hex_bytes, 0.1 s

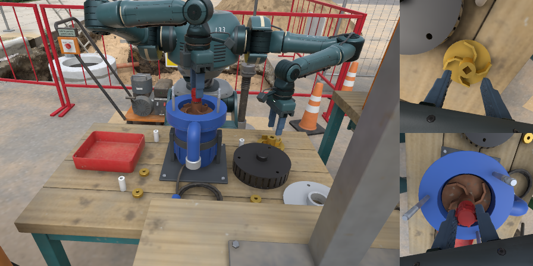R -1 285 677, 0 100 0, 36 0 -93, 30. L 280 462 779, 0 100 0, -22 0 98, 48. Base. Camera 1260, 1 53 85, 100 -3 0

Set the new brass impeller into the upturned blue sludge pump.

7FF80180081681054CFFF800800800800800800911800800800
